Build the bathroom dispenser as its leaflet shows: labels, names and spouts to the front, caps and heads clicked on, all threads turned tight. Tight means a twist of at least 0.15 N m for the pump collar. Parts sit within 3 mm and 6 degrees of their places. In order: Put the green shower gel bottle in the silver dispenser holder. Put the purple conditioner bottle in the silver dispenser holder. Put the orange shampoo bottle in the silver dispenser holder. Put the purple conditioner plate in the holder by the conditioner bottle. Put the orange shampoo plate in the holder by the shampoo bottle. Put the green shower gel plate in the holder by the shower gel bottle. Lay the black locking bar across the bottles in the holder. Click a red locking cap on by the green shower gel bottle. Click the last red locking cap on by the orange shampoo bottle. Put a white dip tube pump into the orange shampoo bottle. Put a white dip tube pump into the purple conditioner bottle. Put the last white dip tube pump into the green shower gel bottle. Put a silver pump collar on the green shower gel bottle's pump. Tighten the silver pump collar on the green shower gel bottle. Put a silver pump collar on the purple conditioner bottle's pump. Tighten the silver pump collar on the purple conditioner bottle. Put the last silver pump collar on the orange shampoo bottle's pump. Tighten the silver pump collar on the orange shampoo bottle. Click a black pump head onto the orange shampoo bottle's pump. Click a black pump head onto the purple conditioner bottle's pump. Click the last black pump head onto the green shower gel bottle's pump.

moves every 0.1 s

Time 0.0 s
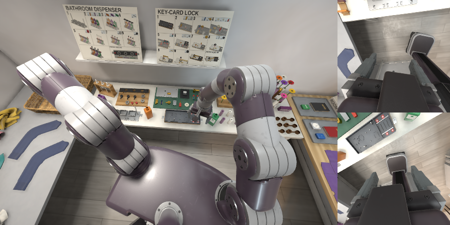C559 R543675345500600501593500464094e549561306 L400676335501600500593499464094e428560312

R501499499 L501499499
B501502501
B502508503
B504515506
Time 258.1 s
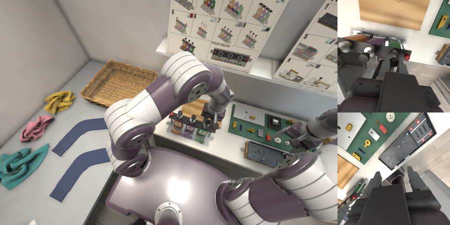C559 R632651301500600501560501420074e594544273 L551660332499600500593501464023e510554305

hold
L498502499
L498498499
L499497499
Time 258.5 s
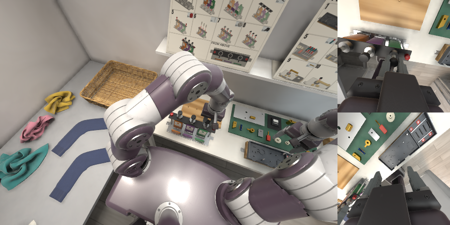C559 R632652301500600501560501420074e594544273 L550659331499600500593501464023e509553305

hold
hold
L498498499
L498498499500499500513
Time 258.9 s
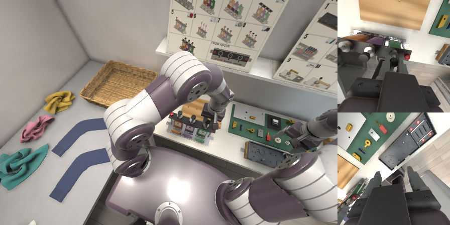C559 R632651301500600501560501420074e594544272 L550659331499600500593501464028e509553305

hold
hold
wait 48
L499498500
L499492500
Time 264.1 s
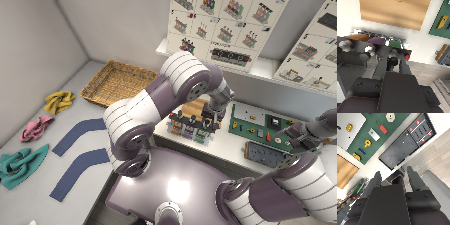C559 R632651301500600501560501420074e594544273 L550659331499600500594501465036e509553305

L498485499
L490477497
L482471496500500499540
L472468494500500499540
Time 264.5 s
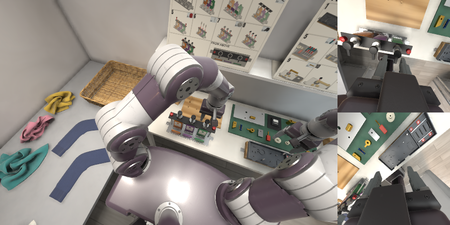C559 R632652301500600501560501420074e593544273 L546649330500600500594500465050e503547302

L465468493499500500540
L465470493499500501514
L469474493
L477481494
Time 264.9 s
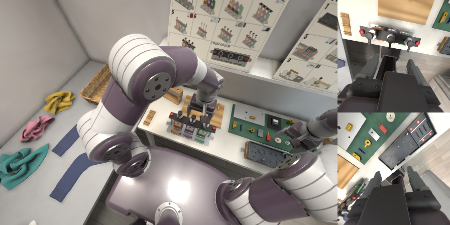C559 R632651301500600501560501420074e594544273 L533637327500600500594500465079e490539295

L484488496
L491494498
L496497499500500500500
hold
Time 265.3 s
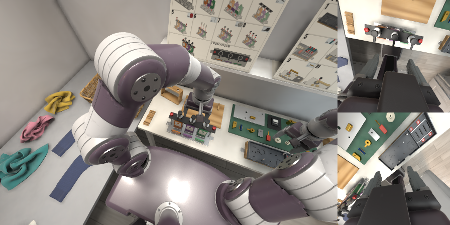C559 R632651301500600501560501420074e594544273 L530635327500600500594500465079e486537293

hold
hold
hold
hold
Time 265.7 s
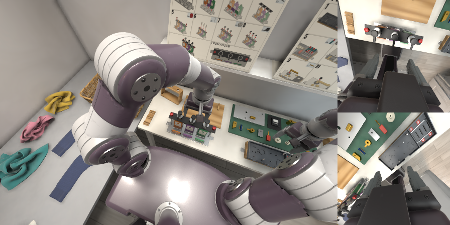C559 R632651301500600501560501420074e594544273 L530635327500600499594500465079e486537293

hold
hold
